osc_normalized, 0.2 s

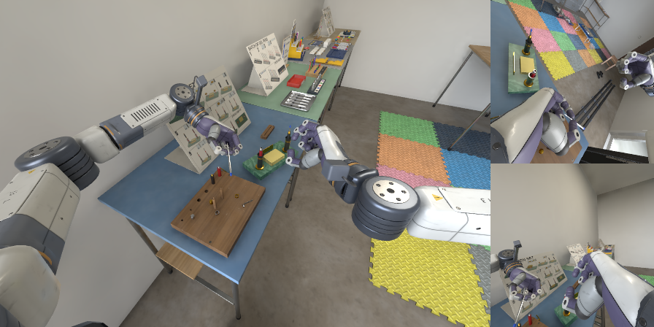R 504 -10 1060, 45 72 -54, 85 -14 52, 10, tips 18 29 106, 18 65 108, 6 44 74, -10 40 66, -21 39 60. L 524 143 981, -83 -44 -34, -55 71 43, 0, tips 18 -35 106, 19 -52 108, 7 -44 67, -10 -42 59, -22 -40 54. Head 12 44. Camera 131 17 1348, 71 15 -69, 20 -98 0

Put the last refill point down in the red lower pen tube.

[0.002, 0.006, -0.005, 0.008, -0.005, -0.014, 0.78, 0.000, 0.000, 0.000, 0.000, 0.000, 0.000, 0.000, 0.000, 0.000, 0.000, 0.000, 0.000, 0.000, 0.000, 0.000, 0.040, -0.058, 0.047, -0.039, 0.146, 0.164, 0.99, 0.000, 0.000, 0.000, 0.000, 0.000, 0.000, 0.000, 0.000, 0.000, 0.000, 0.000, 0.000, 0.000, 0.000, 0.000, 0.000, 0.000]
